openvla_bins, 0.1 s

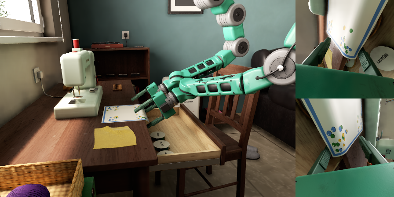R -51 40 1054, -84 54 3, -53 -79 -31, 80. L -26 88 888, -84 54 3, 53 79 30, 80. Base. Camera 436, -2 -96 -28

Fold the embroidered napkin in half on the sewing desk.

131 126 128 128 128 128 159 131 126 128 128 128 128 161 128 128 128
